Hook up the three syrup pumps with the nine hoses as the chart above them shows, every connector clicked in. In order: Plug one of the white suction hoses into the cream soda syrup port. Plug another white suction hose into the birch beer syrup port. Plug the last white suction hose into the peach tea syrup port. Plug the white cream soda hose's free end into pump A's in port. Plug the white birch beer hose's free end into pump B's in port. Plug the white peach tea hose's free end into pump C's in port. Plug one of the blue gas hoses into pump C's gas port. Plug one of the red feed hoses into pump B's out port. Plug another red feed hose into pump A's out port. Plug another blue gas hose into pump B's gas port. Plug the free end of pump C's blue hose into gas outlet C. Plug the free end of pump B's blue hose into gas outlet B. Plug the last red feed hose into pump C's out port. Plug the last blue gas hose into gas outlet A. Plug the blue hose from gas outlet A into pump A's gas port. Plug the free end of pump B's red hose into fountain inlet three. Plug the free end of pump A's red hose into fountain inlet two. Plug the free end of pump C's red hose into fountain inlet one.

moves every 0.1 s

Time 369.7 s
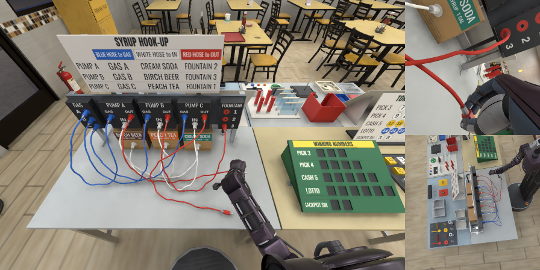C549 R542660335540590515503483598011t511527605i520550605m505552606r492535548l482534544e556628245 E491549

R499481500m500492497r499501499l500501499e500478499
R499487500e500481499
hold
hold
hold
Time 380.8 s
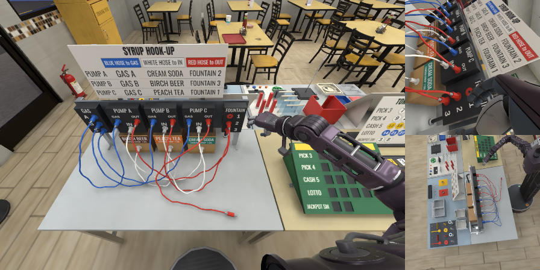C549 R553608351500590544425471559043t513511604i520567605m505567605r491534556l482533550e603578265 E491549

B509559499
B510562499
B510563499
B509558500
R501500500 B507552500
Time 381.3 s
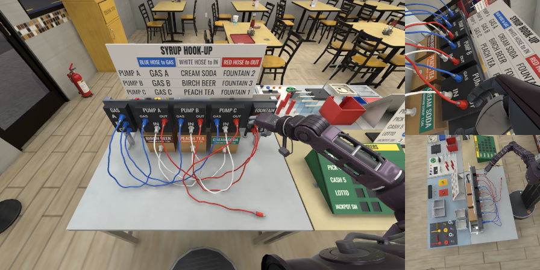C549 R554608351501590544425472559043t513511604i520567605m505567605r491534556l482533550e609578264 E491549

B506542500
B504530500
B502514500
hold
hold
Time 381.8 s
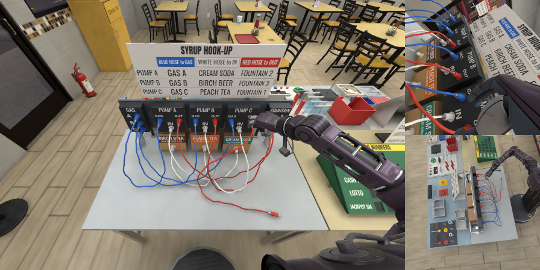C549 R555607352501590544425472559043t513511604i520567605m505567605r491534556l482533550e610577264 E491549

hold
hold
hold
R501500488500507496500
R509502478501515492500
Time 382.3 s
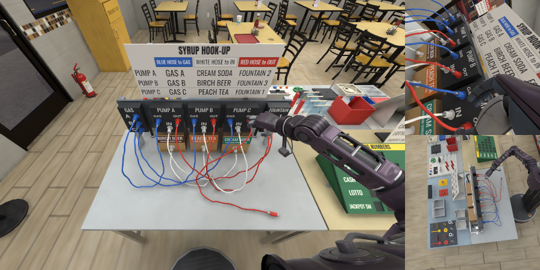C549 R554607351501590544425472560043t513511604i520567605m505567605r491534556l482533550e609577264 E491549

R520506479502522489500
R530513487502526489500
R536523490502528490500
R535532489502528490500
R528542482502527491500
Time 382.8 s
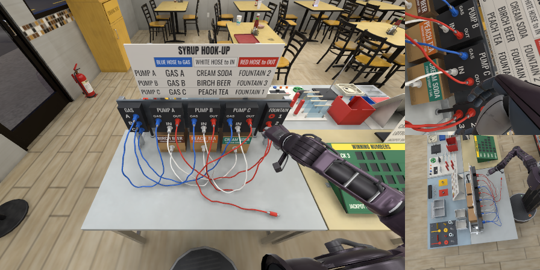C549 R568614343534586539451481585043t513511604i520567605m505567605r491534556l482533550e608584255 E491549

R519549474503526493500
R508552466503524495500
R498550460502521496500
R492546455502518498500e463540457
R489541451502516500500e451540444
